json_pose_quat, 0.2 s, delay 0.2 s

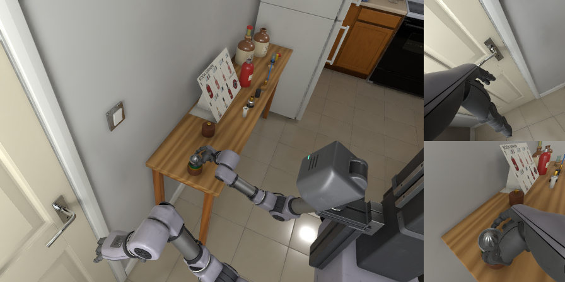R 608 -422 866, 66 21 -72, 24 -97 -7, 35, tips 16 12 124, 23 79 126, 5 45 63, -12 43 55, -28 41 51. L 628 148 1062, 0 0 -100, -100 0 0, 96, tips 15 12 123, 26 -105 124, 5 -106 125, -16 -106 122, -40 -102 103. Base. Camera 352 398 1892, 16 -68 -72, -94 -32 9
{"right": {"position": [0.608, -0.422, 0.866], "rotation": [0.076, -0.923, -0.102, -0.364], "gripper": 0.035, "thumb": [0.016, 0.012, 0.124], "index": [0.023, 0.079, 0.126], "middle": [0.005, 0.045, 0.063], "ring": [-0.012, 0.043, 0.055], "little": [-0.028, 0.041, 0.051]}, "left": {"position": [0.628, 0.148, 1.062], "rotation": [0.000, -0.707, 0.707, 0.000], "gripper": 0.096, "thumb": [0.015, 0.012, 0.123], "index": [0.026, -0.105, 0.124], "middle": [0.005, -0.106, 0.125], "ring": [-0.016, -0.106, 0.122], "little": [-0.040, -0.102, 0.103]}, "base": [0.000, 0.000, 0.000]}

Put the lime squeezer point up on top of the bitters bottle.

{"right": {"position": [0.607, -0.421, 0.857], "gripper": 0.020, "thumb": [0.018, 0.027, 0.122], "index": [0.022, 0.065, 0.124], "middle": [0.005, 0.045, 0.062], "little": [-0.028, 0.041, 0.050]}, "left": {"position": [0.628, 0.148, 1.061]}}
